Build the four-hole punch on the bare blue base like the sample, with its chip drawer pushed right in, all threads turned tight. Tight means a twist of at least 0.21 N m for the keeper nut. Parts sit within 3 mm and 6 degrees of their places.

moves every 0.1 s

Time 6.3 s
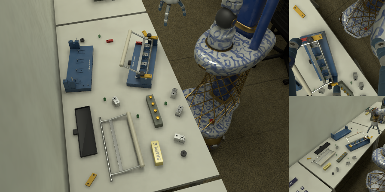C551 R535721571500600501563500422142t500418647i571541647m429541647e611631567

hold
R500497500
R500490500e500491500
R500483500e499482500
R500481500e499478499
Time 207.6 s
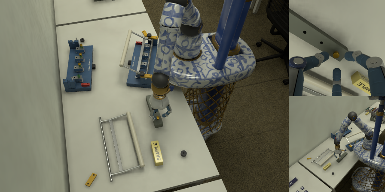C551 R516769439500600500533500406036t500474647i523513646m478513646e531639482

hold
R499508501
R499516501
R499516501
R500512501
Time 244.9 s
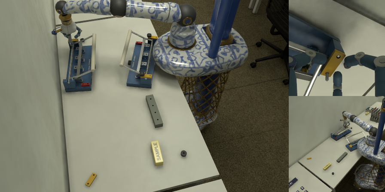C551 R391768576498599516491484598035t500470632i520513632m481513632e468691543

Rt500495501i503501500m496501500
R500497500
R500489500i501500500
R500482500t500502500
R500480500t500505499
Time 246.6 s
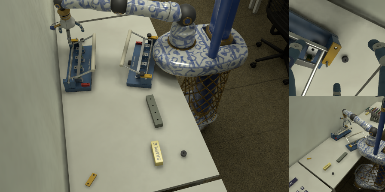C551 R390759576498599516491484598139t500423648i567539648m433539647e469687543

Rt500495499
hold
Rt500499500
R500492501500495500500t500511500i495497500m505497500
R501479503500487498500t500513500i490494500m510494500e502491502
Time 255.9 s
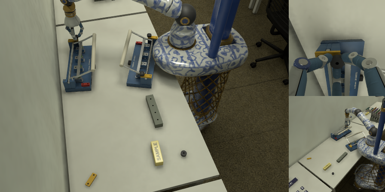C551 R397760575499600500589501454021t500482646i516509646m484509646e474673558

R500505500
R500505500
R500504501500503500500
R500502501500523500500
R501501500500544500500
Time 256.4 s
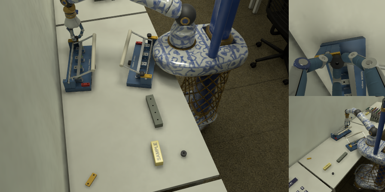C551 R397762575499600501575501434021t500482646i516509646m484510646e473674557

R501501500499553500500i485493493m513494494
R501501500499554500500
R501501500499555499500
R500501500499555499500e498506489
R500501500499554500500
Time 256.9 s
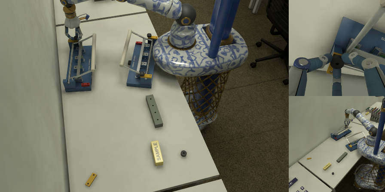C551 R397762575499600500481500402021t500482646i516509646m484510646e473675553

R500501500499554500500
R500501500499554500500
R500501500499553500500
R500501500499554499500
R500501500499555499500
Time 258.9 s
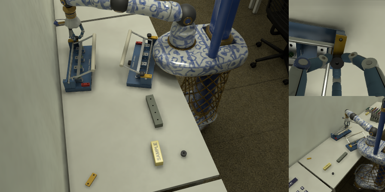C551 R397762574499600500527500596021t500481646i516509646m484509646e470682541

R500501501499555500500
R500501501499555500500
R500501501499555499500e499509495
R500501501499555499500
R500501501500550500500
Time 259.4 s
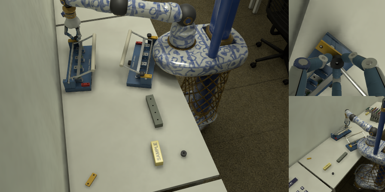C551 R397762575499600500599501516021t500481646i516509646m483509646e470686539

R501501501500531500500
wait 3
Rt500505498i492496496m507497497
Rt500501500i499500500m501500500
R500501501500500500500t500499500i501500500m499500500
Rt500499500i501501500m499501500
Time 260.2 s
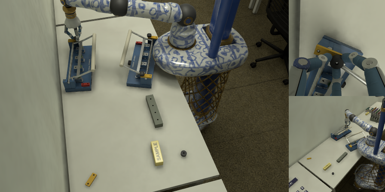C551 R397762575499600500600501497024t500480647i517510647m482509647e470686538

Rt500498500i502501500m499501500
Rt500497500i502502500m498501500
Rt500496500i503502500m497502500
Rt500498500
Ri502501500
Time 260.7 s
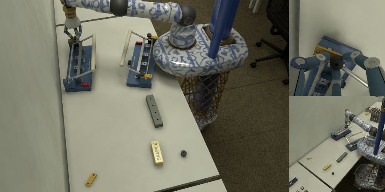C551 R397762575499600500600501497032t500476647i520512647m478511647e470686538

Rt500499500
R500499499500487500500m500501500
R501498499501463500500i501500500
R501497500501447500500
R500498500501442500500e501496503
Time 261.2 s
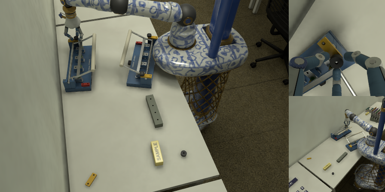C551 R397761575499600500584501554034t500475647i521512647m478512647e470684539

R500499500501442500500
R500500500501442500500
R500500501500441500500
R500500500500441500500
R500499500501442500500e502496502
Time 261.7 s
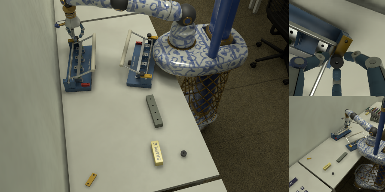C551 R397761575499600500488500599034t500475647i522512647m478512647e471681542

R501500500501443500500
R500500500500442500500
R500499501500441500500
R500499501501442500500
R500500500501441501500
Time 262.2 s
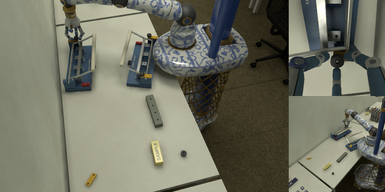C551 R397761575499600501405499532034t500475647i522512647m478512647e471679546

R500500500500442500500e502497504
R500500500501442500500
R500500499501442500500
R500499500501442500500
R500499501501442500500
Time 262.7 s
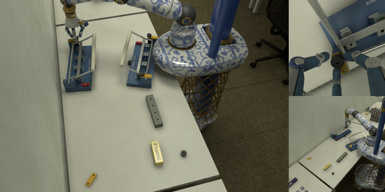C551 R397761575499600501430500428034t500475647i522512647m478512647e472676549

R500500500501442500500
R500500500501442500500
R500500500500442500500
R500499500500443500500e501499507
R500499500501441500500
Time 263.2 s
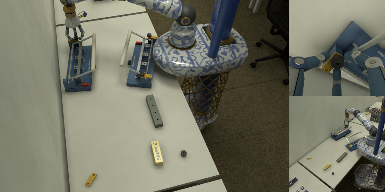C551 R397761575499600500534500406034t500475647i522512647m478512647e473675554

R500500499501442501500
R500500500500443501500
R501499500501455500500
R500499500501479500500
R500500499500495500500
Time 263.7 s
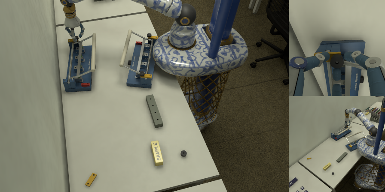C551 R397761575499600501589501454034t500475647i522512647m478512647e474674558

hold
hold
Rt500505500i496498500m505497500
hold
Rt500506500i496498500m505497500
Rt500505500i495497500m504498500
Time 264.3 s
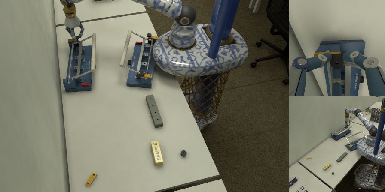C551 R397761575499600500589501454026t500479647i519511647m482510647e474674558

Rt500503499i497498499m504498498
Rt500506497i492495496m509495495
Rt500510494i487493492m514492492
Rt500510495i487493493
R500499500500513500500
R500499500499537500500
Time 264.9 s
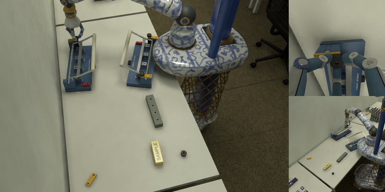C551 R397762575499600500587501451022t500482646i516510646m484510646e474674558

R500499501499553500500e498502490
R500499501499558500500
R500499500500558500500
R500499501499558500500
R500499501499559500500m512491494
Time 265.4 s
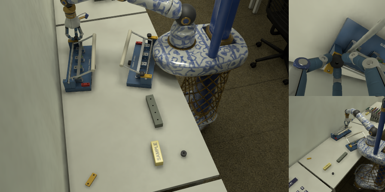C551 R397762575499600500494500400022t500482646i517510646m484510646e473675553

R500499501499559499500
R500499500499558499500m511490493
R501500500499558500500e498504489
R501500500499559500500
R501499501499558500500
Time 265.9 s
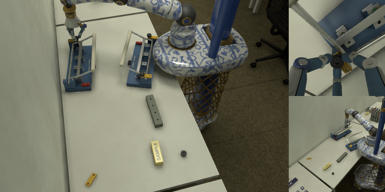C551 R397762575499600500407499463022t500482646i517510646m484510646e472677548

R501499501499558500500
R501499500500559499500
R500500500499558499500
R500500500499558500500
R501499500499558500500e499505490
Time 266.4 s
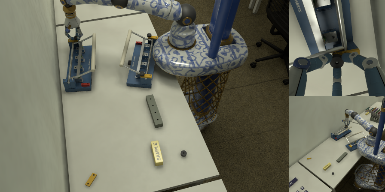C551 R397762575499600500426499568022t500481646i517509646m485510646e471680545

R501499500499558500500i486494493m510490494
R500499500500558500500
R500500500500558500500
R500500500499558500500
R500499500499558500500
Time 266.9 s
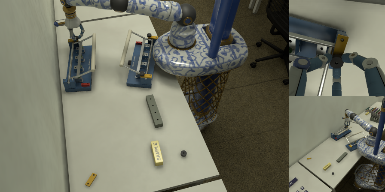C551 R397762575499600500529500596021t500481646i516510646m484509646e470682541

R500499499499558500500e499507493
R500500499499559500500i488493494
R500500500499559500500
R500499500500557500500
R500499500500545499500
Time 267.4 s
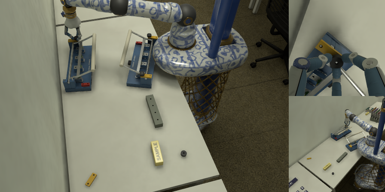C551 R397762575499600500599501516021t500481646i516510646m484509646e470685538

R500500500500521500500
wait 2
Rt500508497i491494496m508493496
Rt500503499i497498499m503498499
Rt500499500i501500500m499500500
Rt500499500i501501500m499501500
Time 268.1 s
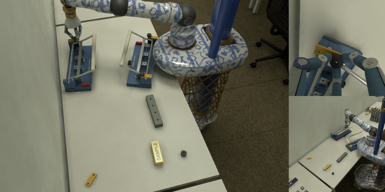C551 R397762575499600501600501498025t500479647i518511646m482510647e470686538

Rt500498500i501501500m498501500
Rt500498500i502501500
Rt500497500i503501500m497501500
hold
Rt500498500m498501500
R500499500m499501500
R500499500500496500500t500499500i501501500m499501500
R500500500500475500500
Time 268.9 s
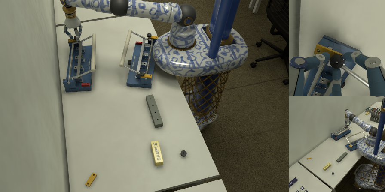C551 R397762575499600501600501500032t500476647i521512646m479512647e470686538

R500500500500453500500e500498503
R500499501501444500500
R501500500501443500500
R501500500501442500500
R500499501501441500500
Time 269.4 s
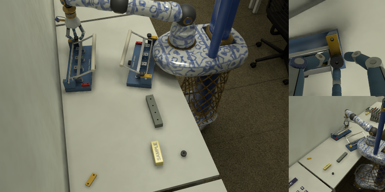C551 R397762575499600500553500585034t500475647i521513646m478512647e470683540

R500499501501441500500e501496504
R500499500500442500500
R500500500500442500500
R500500501501442500500
R500500500501443500500
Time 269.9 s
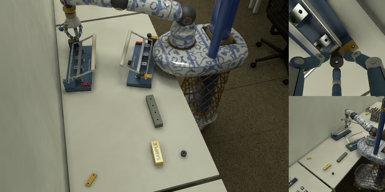C551 R397762575499600501446499584034t500475647i521513646m478512647e471680544

R500499500500442500500e502497504
R500499500500441500500
R500500499501442500500
R500500500501442501500
R500499501501441500500
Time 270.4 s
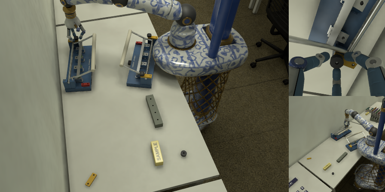C551 R397762575499600500401499488034t500475647i521513646m478512647e472678547

R500499500501442500500
R500500500501442500500
R501500500501442500500e501497506
R500500500500443500500
R500500499500442500500
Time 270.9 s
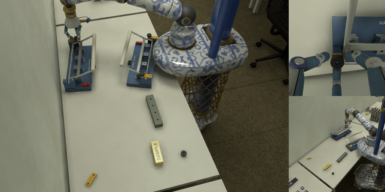C551 R397762575499600500468500405034t500475647i521513646m478512647e472676551

R500499500501442500500
R500499500501442500500
R500499500501443501500
R500500500501442501500e502496505
R501500500501445500500
